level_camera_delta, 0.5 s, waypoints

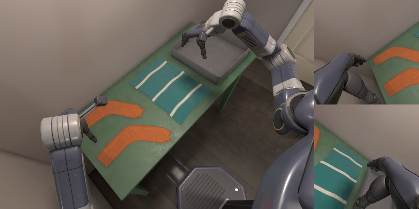R 113 568 578, 0 100 0, -71 0 70, 96, tips 15 -12 123, 21 106 124, 4 106 125, -13 107 122, -28 104 102. L -289 530 213, 0 100 0, 71 0 -70, 96, tips 15 12 123, 21 -106 124, 4 -106 125, -13 -107 122, -28 -104 102. Base. Camera 1707, -7 87 48, 100 8 0

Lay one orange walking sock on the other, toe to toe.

R500499499500500500500 L500500499500500500500 B601499587
